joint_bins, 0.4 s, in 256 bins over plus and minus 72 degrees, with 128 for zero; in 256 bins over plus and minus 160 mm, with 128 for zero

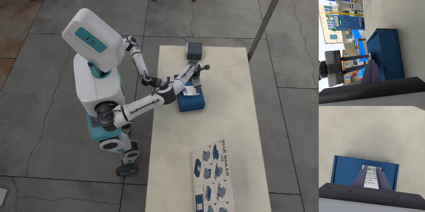R joints 97 -6 -122 46 108 -66 56, 625 -9 901, 20 -3 -98, -13 -99 1, 34. L joints 52 32 -93 114 -22 -63 3, 530 8 905, 88 -34 -33, -34 4 -94, 0. Torso joints 386. Base. Camera 194 -774 2208, 10 47 -87, 96 -26 -3

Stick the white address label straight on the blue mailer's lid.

127 126 124 126 131 130 127 68 128 128 128 128 128 128 128 27 128 128 128 128
